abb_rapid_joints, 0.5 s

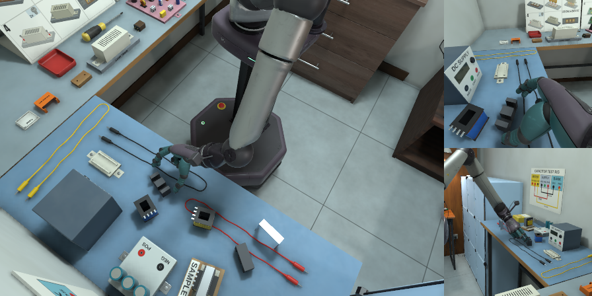R joints -48 58 -19 92 132 -51 9, 575 131 46, 63 -12 -77, -19 -98 0, 83, tips 15 -2 124, 23 95 125, 6 96 125, -10 40 66, -21 39 60. Torso joints 705. Camera 767 441 839, -40 -28 -87, -65 76 6
MoveAbsJ [-48.2,58.3,-19.2,91.8,132.1,-50.8,8.8], vmax, fine, tool0;
g_MoveTo 82.5;
Set_thumb [15.3,-1.9,124.4];
Set_index [23.5,94.9,125.2];
Set_middle [5.9,96.3,125.3];
Set_ring [-10.2,39.8,66.3];
Set_little [-21.3,39.0,59.6];
Set_torso [705.1];

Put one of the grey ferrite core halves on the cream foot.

MoveAbsJ [-45.9,62.5,-18.7,87.3,132.1,-50.5,8.5], vmax, fine, tool0;
g_MoveTo 63.6;
Set_thumb [15.3,7.6,124.4];
Set_index [23.4,83.0,125.2];
Set_middle [5.9,86.6,125.3];
Set_ring [-10.2,39.9,66.0];
Set_little [-21.0,38.8,59.8];
